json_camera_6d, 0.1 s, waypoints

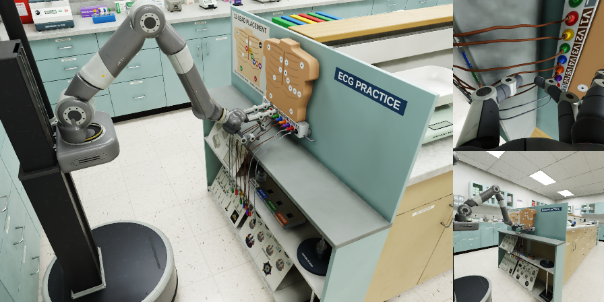R 138 -82 1455, 81 33 48, 52 -78 -35, 22, tips 0 -24 176, 30 125 157, 0 21 178, -30 123 158. Base. Camera 1580, -2 -83 -56
{"arm": {"position": [0.138, -0.082, 1.455], "rotation": [-0.260, -0.538, 0.802, 0.520, -0.778, -0.353], "gripper": 0.022, "thumb": [0.000, -0.024, 0.176], "index": [0.030, 0.125, 0.157], "middle": [0.000, 0.021, 0.178], "ring": [-0.030, 0.123, 0.158]}, "base": [0.000, 0.000, 0.000]}

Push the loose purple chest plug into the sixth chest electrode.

{"arm": {"position": [0.125, -0.073, 1.458], "rotation": [-0.259, -0.537, 0.803, 0.522, -0.777, -0.351], "gripper": 0.022, "thumb": [0.000, -0.024, 0.176], "index": [0.030, 0.125, 0.157], "middle": [0.000, 0.022, 0.178], "ring": [-0.030, 0.125, 0.157]}, "base": [0.000, 0.000, 0.000]}
